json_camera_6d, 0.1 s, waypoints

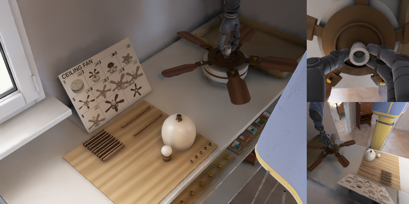R 380 -277 1838, 4 75 66, 76 -45 46, 30, tips 0 -27 176, 15 27 178, -15 26 178. Base. Camera 1996, -3 -75 -66
{"arm": {"position": [0.380, -0.277, 1.838], "rotation": [-0.643, -0.484, 0.593, 0.765, -0.449, 0.462], "gripper": 0.030, "thumb": [0.000, -0.027, 0.176], "index": [0.015, 0.027, 0.178], "middle": [-0.015, 0.026, 0.178]}, "base": [0.000, 0.000, 0.000]}

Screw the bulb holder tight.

{"arm": {"position": [0.379, -0.278, 1.840], "rotation": [0.146, -0.647, 0.748, 0.988, 0.064, -0.138], "gripper": 0.016, "thumb": [0.000, -0.019, 0.174], "index": [0.015, 0.021, 0.177], "middle": [-0.015, 0.020, 0.177]}, "base": [0.000, 0.000, 0.000]}
